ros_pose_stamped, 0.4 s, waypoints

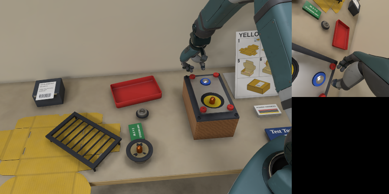R 530 -376 185, -27 -45 -85, 90 20 -40, 36, tips 15 22 125, 24 72 125, 6 72 125. Base. Camera 110 386 839, 49 -53 -69, -75 -66 -3
pose: {position: {x: 0.5303, y: -0.3764, z: 0.1846}, orientation: {x: 0.569, y: 0.775, z: -0.273, w: 0.025}}
gripper: {position: 0.0356}
thumb: {thumb_x: 0.0148, thumb_y: 0.0218, thumb_z: 0.1246}
index: {index_x: 0.0235, index_y: 0.0724, index_z: 0.1254}
middle: {middle_x: 0.0063, middle_y: 0.0724, middle_z: 0.1251}
base: {forward: 0.0000, left: 0.0000, turn_left: 0.000}

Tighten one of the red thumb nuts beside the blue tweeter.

pose: {position: {x: 0.5380, y: -0.3830, z: 0.1904}, orientation: {x: 0.129, y: 0.922, z: -0.361, w: 0.053}}
gripper: {position: 0.0358}
thumb: {thumb_x: 0.0150, thumb_y: 0.0217, thumb_z: 0.1246}
index: {index_x: 0.0235, index_y: 0.0725, index_z: 0.1254}
middle: {middle_x: 0.0062, middle_y: 0.0720, middle_z: 0.1251}
base: {forward: -0.0001, left: 0.0000, turn_left: 0.000}
